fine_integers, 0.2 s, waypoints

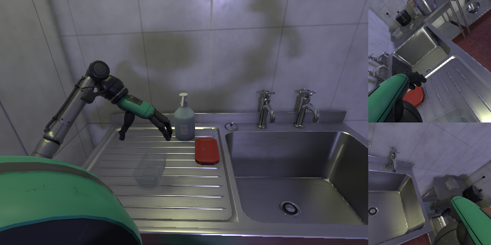R 589 28 444, 0 0 -100, 100 0 0, 96, tips 15 -12 123, 21 106 124, 4 106 125, -13 107 122, -28 104 102. L 324 528 191, 1 0 -100, -71 71 -1, 96, tips 15 23 117, 21 -117 118, 4 -118 119, -13 -118 115, -28 -114 95. Camera 87 69 507, 57 67 -47, 74 -67 -4
58933,2761,44447,-22202,-22219,6,9600,1492,-1202,12307,2112,10563,12425,394,10632,12533,-1255,10667,12163,-2815,10435,10224,32413,52767,19111,-11974,28992,-88,9600,1504,2300,11660,2104,-11705,11768,388,-11800,11882,-1257,-11802,11506,-2769,-11446,9471

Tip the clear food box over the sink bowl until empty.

58928,2764,44450,-22202,-22218,11,9600,1492,-1200,12307,2113,10562,12425,393,10631,12533,-1256,10666,12164,-2816,10434,10224,32630,54502,15572,-10672,29417,-34,9600,1494,2391,11680,2102,-11616,11725,389,-11816,11868,-1262,-11798,11512,-2785,-11488,9435
